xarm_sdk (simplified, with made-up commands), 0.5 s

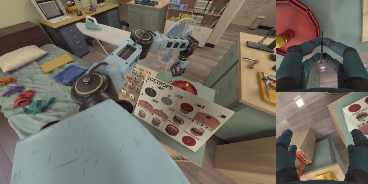R 418 -215 355, 0 0 -100, 0 100 0, 112, tips 19 -66 131, 19 66 131, -19 66 131, -19 -66 131. L 597 352 147, 0 0 -100, -14 99 0, 0, tips 18 7 130, 19 -7 131, -19 -8 130, -19 6 131. Base. Head 59 54. Camera 92 63 623, 30 50 -81, 85 -52 0
right.set_servo_cartesian([417.9, -215.4, 355.4, -179.9, -0.1, -180.0])
right.set_gripper_position(850)
right.move_thumb(18.6, -65.9, 131.2)
right.move_index(18.6, 65.7, 131.2)
right.move_middle(-18.6, 65.7, 131.2)
right.move_ring(-18.6, -65.7, 131.2)
left.set_servo_cartesian([597.0, 352.4, 146.7, 179.8, -0.1, -171.7])
left.set_gripper_position(0)
left.move_thumb(18.4, 7.3, 129.9)
left.move_index(18.6, -6.8, 130.8)
left.move_middle(-18.6, -7.9, 130.2)
left.move_ring(-18.6, 6.1, 130.5)
base.move(0.0, 0.0, 0.0)
head.move(58.6, 54.0)

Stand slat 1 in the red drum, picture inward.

right.set_servo_cartesian([417.8, -215.4, 355.4, -180.0, -0.1, -180.0])
left.set_servo_cartesian([597.1, 339.2, 139.7, 180.6, 0.4, -169.7])
left.move_thumb(18.5, -7.0, 122.1)
left.move_index(18.6, 18.0, 116.6)
left.move_middle(-18.6, 14.5, 116.6)
left.move_ring(-18.6, -16.7, 116.4)
base.move(0.2, -0.1, 0.0)
head.move(58.5, 53.9)
